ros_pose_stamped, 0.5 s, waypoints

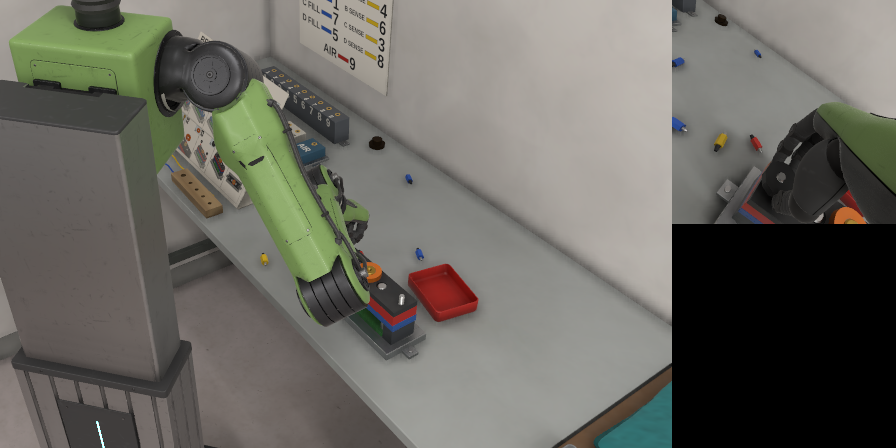R 311 -302 119, 3 8 -100, 82 -57 -2, 24, tips 9 27 124, 25 66 125, 4 65 124, -10 42 56. Base. Camera -887 -542 1085, 78 16 -60, 22 -98 2
pose: {position: {x: 0.3105, y: -0.3019, z: 0.1192}, orientation: {x: -0.884, y: -0.465, z: -0.035, w: 0.029}}
gripper: {position: 0.0237}
thumb: {thumb_x: 0.0087, thumb_y: 0.0269, thumb_z: 0.1237}
index: {index_x: 0.0246, index_y: 0.0664, index_z: 0.1248}
middle: {middle_x: 0.0043, middle_y: 0.0649, middle_z: 0.1238}
ring: {ring_x: -0.0098, ring_y: 0.0423, ring_z: 0.0561}
base: {forward: 0.0000, left: 0.0000, turn_left: 0.000}

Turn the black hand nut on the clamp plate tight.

pose: {position: {x: 0.3129, y: -0.3009, z: 0.1203}, orientation: {x: -0.913, y: -0.403, z: -0.049, w: 0.052}}
gripper: {position: 0.0085}
thumb: {thumb_x: 0.0255, thumb_y: 0.0710, thumb_z: 0.1007}
index: {index_x: 0.0208, index_y: 0.0448, index_z: 0.1168}
middle: {middle_x: 0.0053, middle_y: 0.0479, middle_z: 0.1168}
ring: {ring_x: -0.0098, ring_y: 0.0430, ring_z: 0.0554}
